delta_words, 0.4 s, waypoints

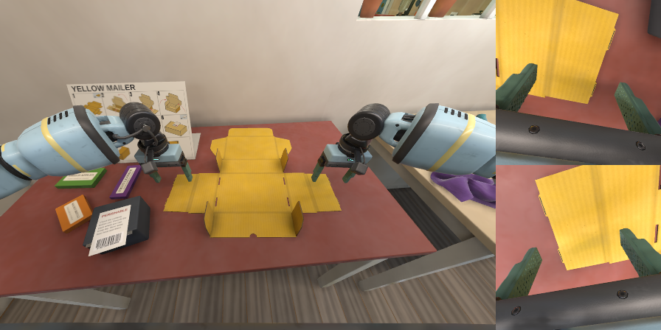R 269 416 343, -7 100 0, -100 -7 -1, 95. L -241 414 342, 5 100 0, -100 5 -1, 95. Base. Head 0 46. Camera 492, 0 72 69, 100 0 0

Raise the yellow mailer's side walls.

R left 4 down 61 away 2 L right 8 down 60 away 1 B500500500 E499500
